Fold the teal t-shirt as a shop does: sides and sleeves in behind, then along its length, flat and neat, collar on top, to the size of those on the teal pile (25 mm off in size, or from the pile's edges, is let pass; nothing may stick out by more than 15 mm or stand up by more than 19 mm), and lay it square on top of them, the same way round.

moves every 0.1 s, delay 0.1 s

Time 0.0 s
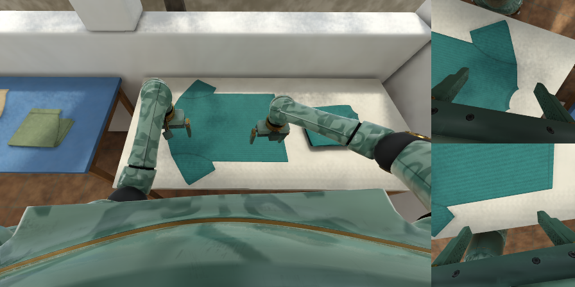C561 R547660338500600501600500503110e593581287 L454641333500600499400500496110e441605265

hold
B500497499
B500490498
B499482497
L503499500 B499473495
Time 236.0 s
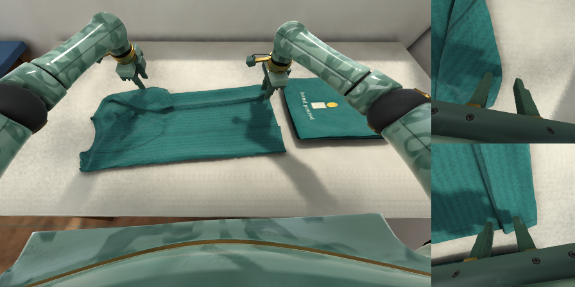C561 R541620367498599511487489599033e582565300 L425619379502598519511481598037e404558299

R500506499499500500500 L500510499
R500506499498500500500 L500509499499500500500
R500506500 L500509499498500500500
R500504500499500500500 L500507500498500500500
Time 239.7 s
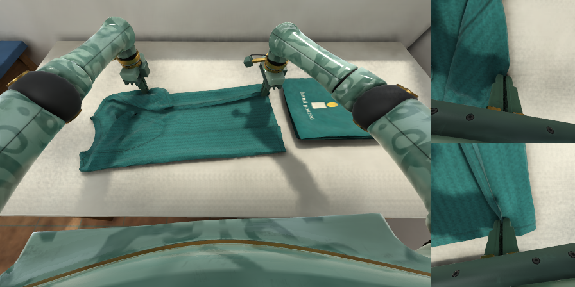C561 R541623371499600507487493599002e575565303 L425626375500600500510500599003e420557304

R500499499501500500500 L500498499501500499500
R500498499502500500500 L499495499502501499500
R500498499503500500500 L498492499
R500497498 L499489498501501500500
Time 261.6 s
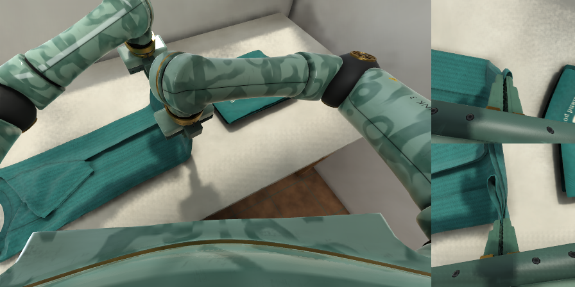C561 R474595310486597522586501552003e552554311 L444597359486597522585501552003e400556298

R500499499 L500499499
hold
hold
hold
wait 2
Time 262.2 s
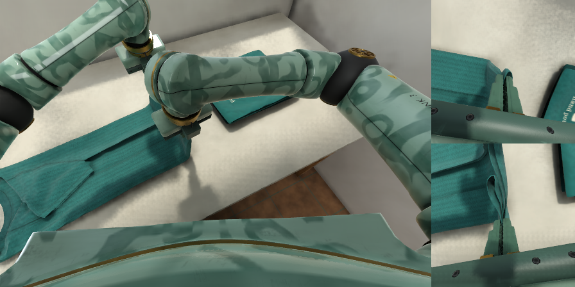C561 R473595310486597522585500552003e551553311 L443596359486597522585500552003e400556298

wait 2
B499501500
B497505500
B495510500
B492515500
B489520500
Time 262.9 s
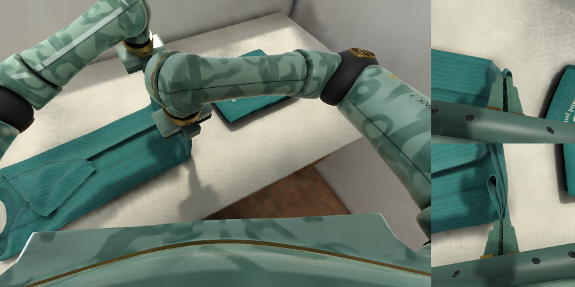C561 R473595310486597522585501552003e551553311 L443596359486597522585501552003e399556298

B487525500
B484529500
B482532500
B480536500
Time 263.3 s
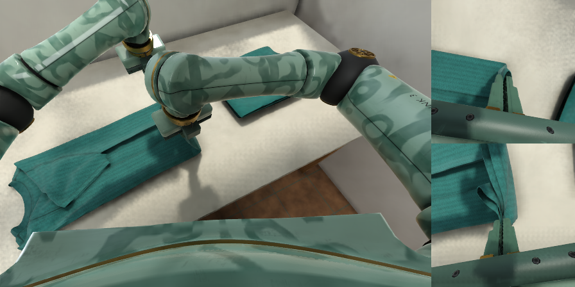C561 R473595310486597522585500552003e551553311 L443597359486597522585500552003e400556298

B479539500
B477542500
B476543501
B476545501
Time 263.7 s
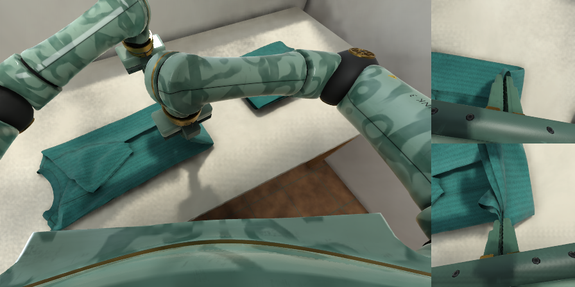C561 R473595310486597522585500552003e551553311 L443597359486597522585500552003e400556298

B475545500
B475545500
B476545500
B476544500
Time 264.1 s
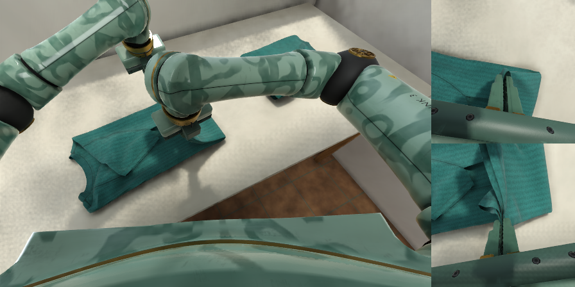C561 R474595310486597522585500552003e551553311 L444597359486597522585500552003e400556298

B477542500
B478540500
B480537500
B482533500
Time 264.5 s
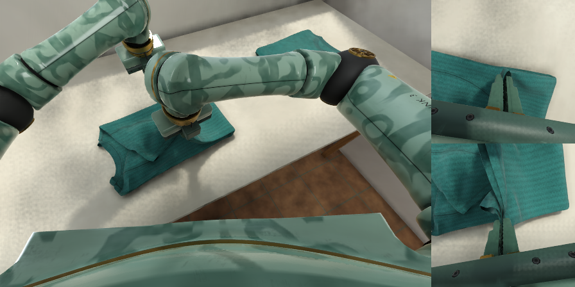C561 R474595310486597522585500552003e551553311 L444596359486597522585500552003e400556298

B483530500
B485526500
B488522501
B491516501
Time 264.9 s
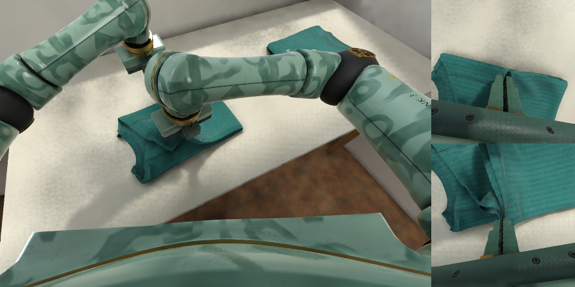C561 R474595310486597522585500552003e552553311 L444597359486597522585500552003e400556298

B494511500
B497506499
hold
hold
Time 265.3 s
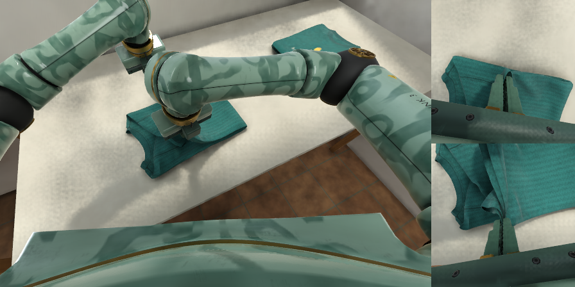C561 R474595310487597522585500552003e552553311 L444596359486597522585500552003e400556298

hold
hold
hold
hold
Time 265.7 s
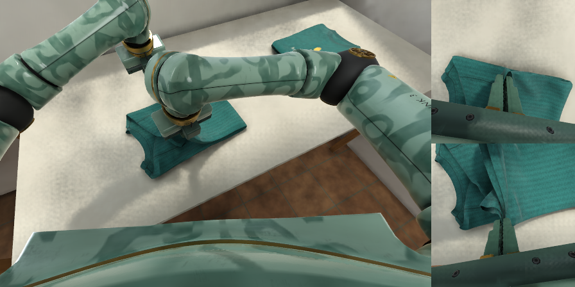C561 R474595310486597522585500552003e551553311 L443596359486597522585500552003e400556298

hold
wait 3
R498501498501500499500 L498501498
R496503496 L496503496501500499500
R493505494501500499500 L493505494501500498500
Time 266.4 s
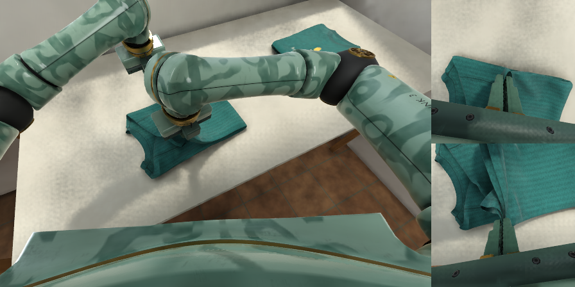C561 R473595310487597522585500552003e551553311 L443597359486597522585500552003e399556298

R491508492501500498500 L491507492501500498500
R490509491 L490509491501500498500
R489510490501500499500 L489510491
R489510490501500499500 L488510491501500499500
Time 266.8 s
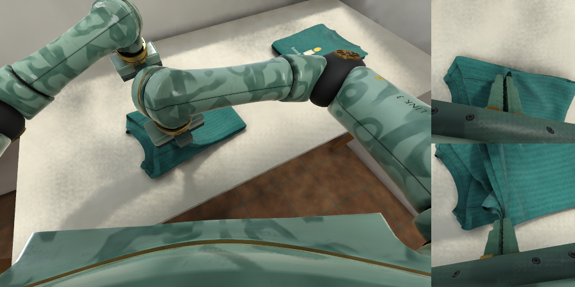C561 R469599306489597523586497552003e544554310 L439601355489597523585497552003e393560293

R489510491501500499500 L489510492501500498500
R490510492501500498500 L490510493501500498500
R491509493501500498500 L491510494501500498500
R492510494502499498500 L492510494502500498500
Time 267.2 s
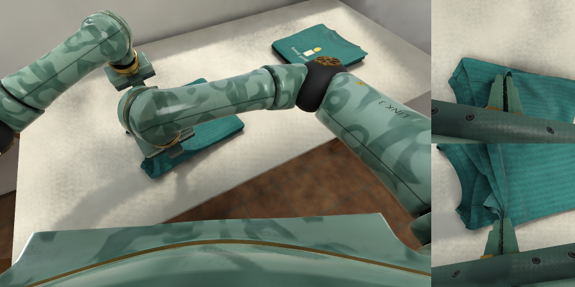C561 R465603303491597525585494552003e539555309 L435605352491597524585495552003e389562289

R492510494 L492509494502500498500
R492510494501500498500 L492510494501500498500
R492510495501500498500 L492510494501500498500
R492510495502500498500e488508494 L492510495
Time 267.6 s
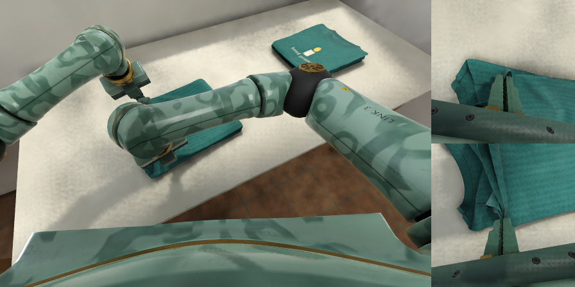C561 R461608301494596526585491552003e533557307 L431609350494596526585491552003e385565284

R493509495 L493510495501500498500
R494508495501500498500 L494509496502500498500
R495508496501500498500 L494508496502500498500
R495508496 L495507496
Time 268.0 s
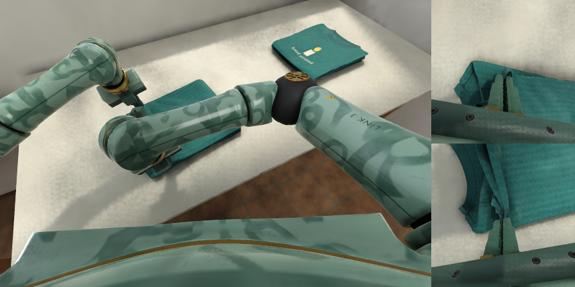C561 R458612299497596528585487552003e528560305 L428614348497596528585488552003e381567279

R495507497501500499500 L495507497501500499500
R495507497 L495507497
R495507496 L495507497500500499500
R496507496501500499500 L496507497
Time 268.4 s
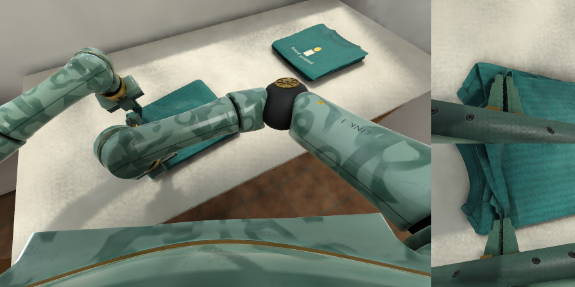C561 R455616297499596529585485551003e525561303 L425617346499596530585485551003e379568276

R497506497 L496507497501500499500
R497505497 L496506497
R497505498 L498504498
R498503499500500499500 L499503498500500499500
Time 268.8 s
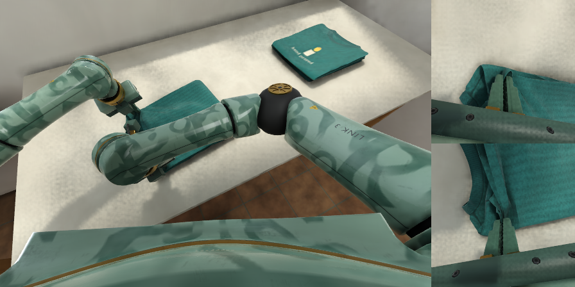C561 R454619296500595530584484551003e523563301 L424620345500595530584484551003e378569273

R499502499 L499502499
hold
hold
hold
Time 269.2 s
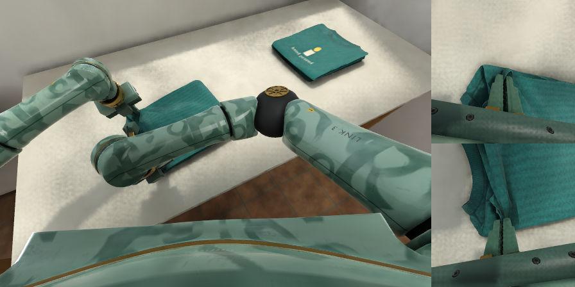C561 R453620296501595530584483551003e522563300 L423621345501595530584483551003e377570273

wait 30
L498500498500500501510
L496501497499500502523
L494501496
L493500496499500502500
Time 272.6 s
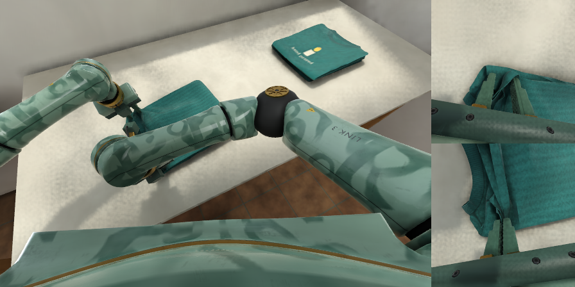C561 R453620296501595530584483551003e522563300 L421622344499596529585485551026e377569272

L493500495499500502500
L493499494499500502503
L491499494499500502500
L490499494499500502500
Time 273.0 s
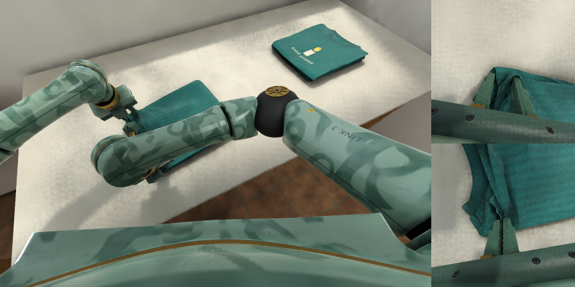C561 R453620296500595530584483551003e522563300 L418622342496596528585488551029e375569271

L491500493499500502500
L491500493498500502503
L491499494498499502500
L492499495499500502500
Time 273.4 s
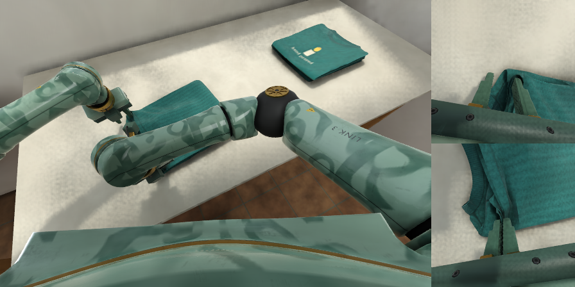C561 R453620296501595530584483551003e522563300 L414622340493596526585492552033e373567269

L494499496499500502500
L495498497499500502505
L497495498500500500500
L499493499501500499503
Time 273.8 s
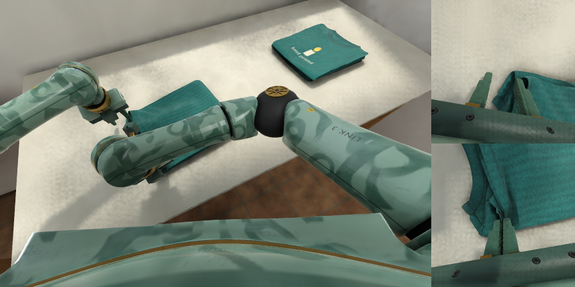C561 R453620296501595530584483551003e522563300 L411621338491596525585495552038e372566268

L500490499501500498500
L500488499501500498504
L500489499501500498500
L501492500501500498500
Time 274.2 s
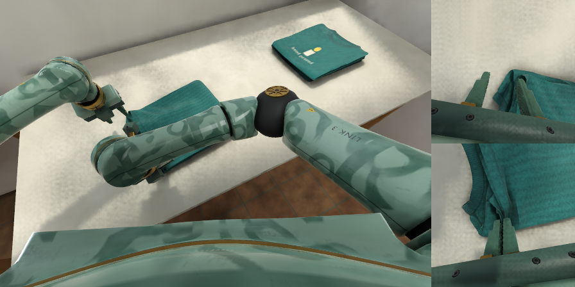C561 R453620296501595530584483551003e522563300 L411617338493596526585492552044e370564267

L502497501501500497500
L504500502502500497504
L506502504502500498500
L509503505502500497500
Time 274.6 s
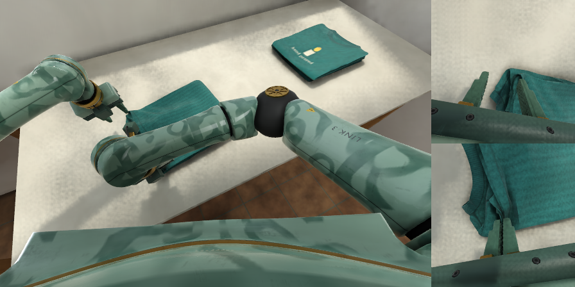C561 R453620296501595530584483551003e522563300 L413616339497596529585487552048e370563266

L509503505502500497500
L509503505502500497504
L507502504502500497500
L505501503502500497500
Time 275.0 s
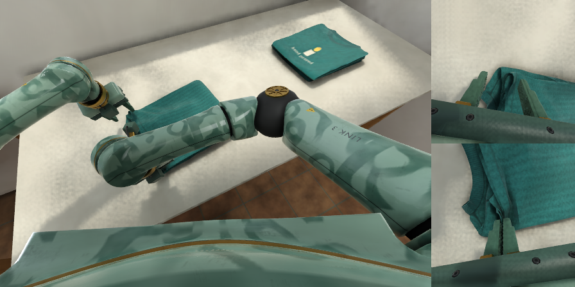C561 R453620296501595530584483551003e522563300 L416617341502595531584482551052e371565267

L503500501
hold
hold
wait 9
R499499498500500500510 L500500500
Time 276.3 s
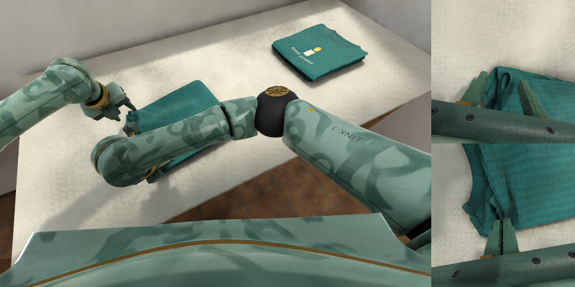C561 R453620296501595530584483551003e522563300 L417618342504595532583479551052e371566267

R497499497500500501519
R496499497499500502500 L500501499501500499500
R495499497499500502512 L500502499
R494499496499500502500 L499502499
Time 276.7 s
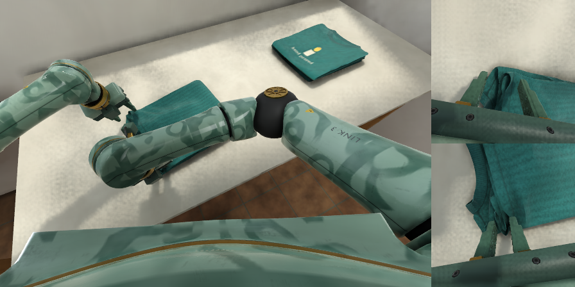C561 R452620295499596529585485551034e521563300 L417618341504594533583478551052e371566266

R494499496499500502508 L499502499
R495500496 L499502499500500499500
R495500496500500500508 L500503499
R494500496501500499500 L500505499
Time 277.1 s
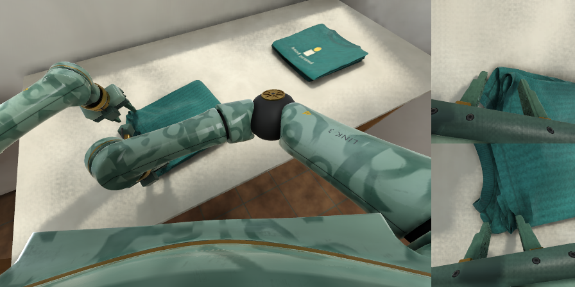C561 R449620293497596528585487551050e520564299 L417619341505594533583478551052e371567266

R494501496501500498508 L500506500
R496501497 L500505500501500500500
R497501497501500499500 L500505499
R499503498501500499500 L500505499
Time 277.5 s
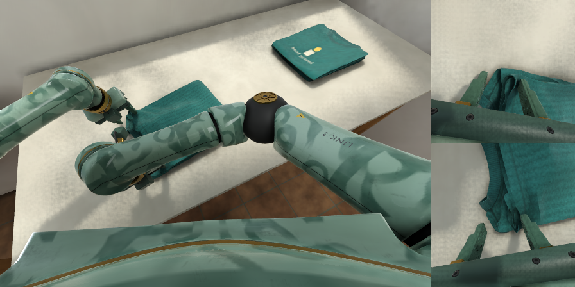C561 R447620292499596529585485551058e517564297 L417622341505594534583477551052e371568265

R499504499501499499500 L500505500
R500504499501500499500 L501505500
R500504499501500498500 L501505500
R500504500 L500504500
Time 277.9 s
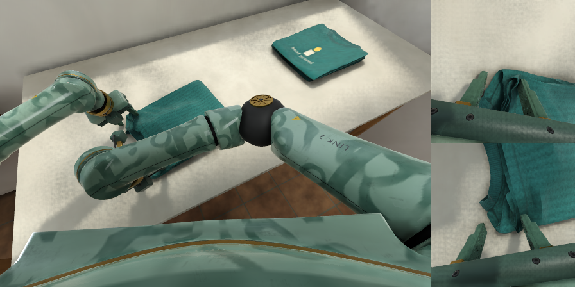C561 R446622292501595531584483551058e515564296 L417624341505594534583477551052e371569265

R500503500501500499500 L500503500
L500504500500500500503
L500503500500500499503
hold
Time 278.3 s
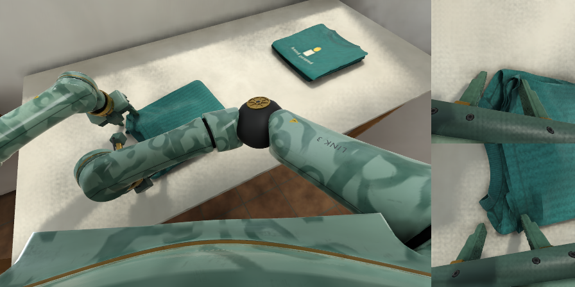C561 R446623292502595532584481551058e514564295 L417624342505594534583477551054e371569265

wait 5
R499501501
hold
hold
R500501501500500500496 L499503499499500502500
R501501502500500500492 L500502500498500503495
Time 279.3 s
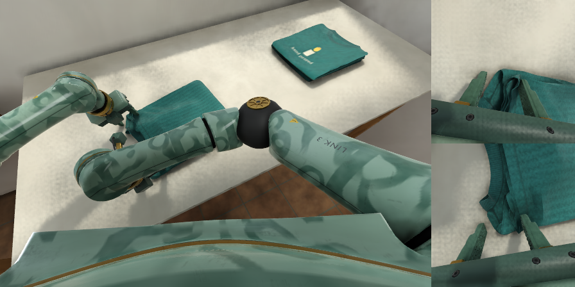C561 R446623292502595531584481551057e514564295 L417624342505594534583477551054e371569265

R502501501
R503501501501500499496 L501501500500500499494
R503501501502500498500 L502500500501500498500
R503500502502500497495 L502500501502500498495
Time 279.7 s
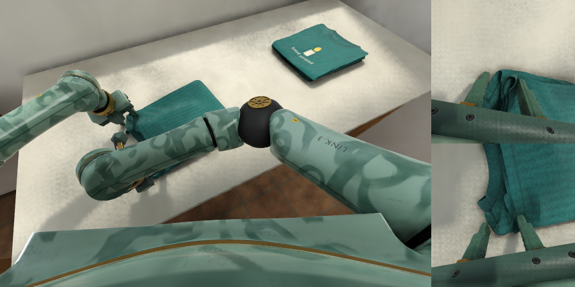C561 R447623292503595532584480551047e514564296 L417625342504594533583479551046e373569266

R503501502501500497500e498504496 L503500501502500497500
R502501501501500497495e499509494 L502500502501500497496
R503501501502500497500e499514491 L502500502501500497500
R503501501502500497495e500517489 L502500502502500498494
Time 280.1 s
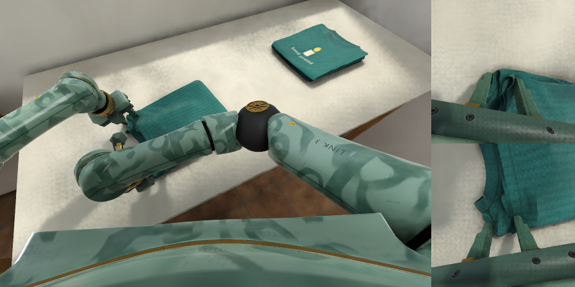C561 R448623293507594534583476551037e514566294 L418625342508594534583475550037e372569265

R503501502e501513493 L503500502
R503500502501500499494 L503500501500500499495
R504500502 L503499502
R503499501500500500495 L502499502500500500495
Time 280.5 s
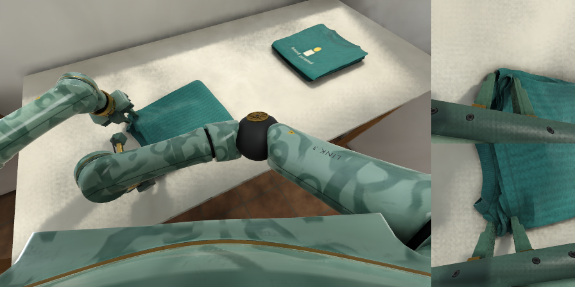C561 R449623294509593536582473550027e514571292 L419625343509593535582473550027e372570265

R502499501 L502499501
R502499501500500500495 L503499501500500500494
R503499502 L503499501
R503499502500500500494 L503499501500500500495
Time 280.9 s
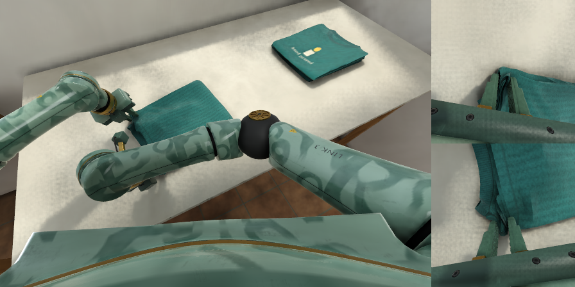C561 R450623294509593536582473550017e515571292 L420624343509593535582473550017e373570266

R502499501 L503499501
R502499501500500499495 L503499501500500500495
R503499501 L503499502
R503499501 L503500502
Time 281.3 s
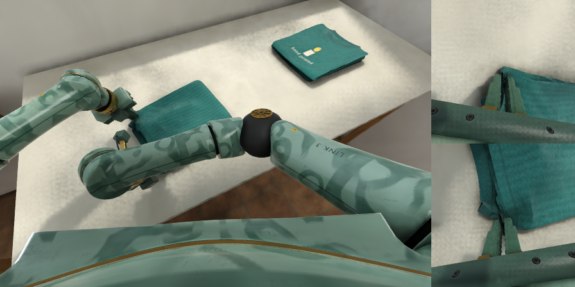C561 R451623295509593536582472550007e516570293 L421624344509593535582473550009e373570266

R502500501
hold
R500500500500500500496
hold
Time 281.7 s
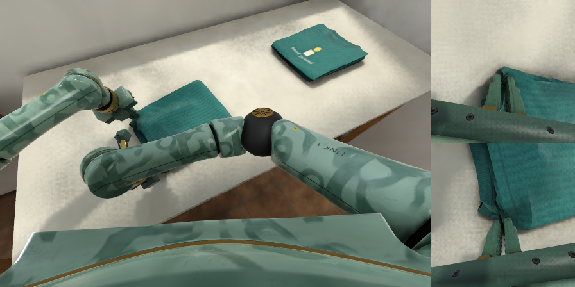C561 R452623295509593536582472550005e517570294 L422624344509593535582473550009e374570267

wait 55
R501500499
hold
hold
hold
hold
R501498500500500501500 L500499500500500501500
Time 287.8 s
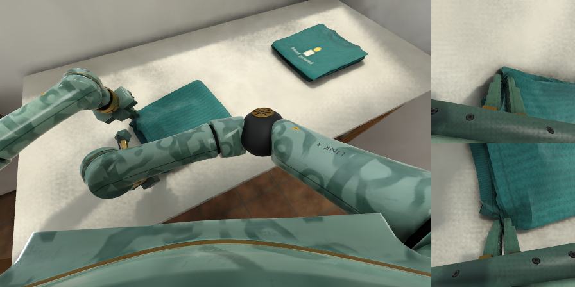C561 R452623295509593536582472550005e517570294 L422624344509593535582473550009e374570267

R500496500 L500497500
R500494500499500502500 L500494499499500502500
R500492499 L500491499
R500489499499500501500 L500489500499500501500
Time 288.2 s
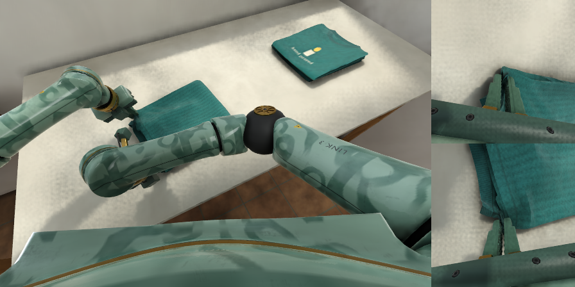C561 R452621295507593535582475551005e517570294 L422622344507594535583475550008e374570268

R500487500499500501500 L500487500499500502500
R500487500499500502500 L500487500
R500487499499500502500 L500486500499500501500
R500485499499501501500 L499484499499500502500
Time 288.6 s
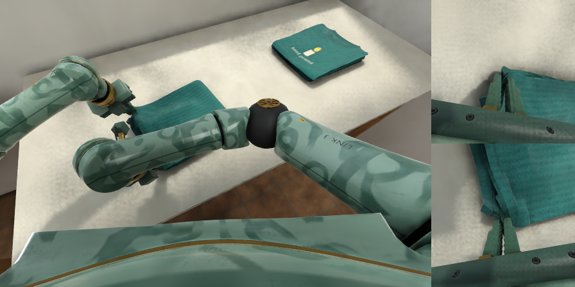C561 R452616295505594534583477551005e518567296 L422617344506594533583477551008e374568269

R499482499499501501500 L500482499499500502500
R499480500499500502500e501491505 L500481499499500502500
R500479500499500502500e502491505 L500479499499500502500
R500483499499500502500 L500482499499500502500
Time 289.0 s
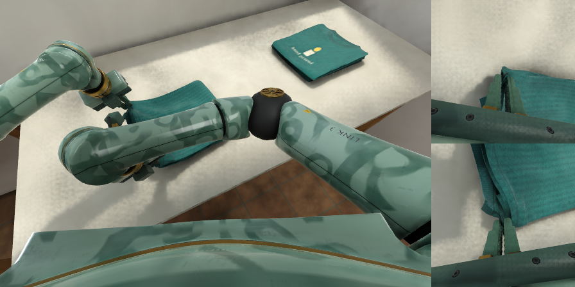C561 R451606295503595532584481551005e519562299 L421608344502595532584481551008e373563272

R499488499499500502500 L499488499499500502500
R499494499 L499494500499500501500
R500498500 L500498500
hold
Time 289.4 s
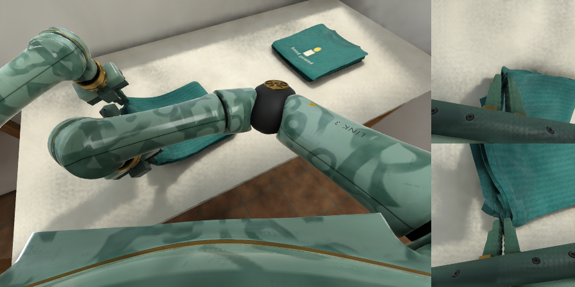C561 R451603295501595531584483551005e519560300 L421604344501595531584483551008e373561273

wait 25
R500502499 L500501500500500499500
R500505499500500499500 L500505500501500498500
R500509499501500498500 L500509499
R500512499 L500512498501500498500
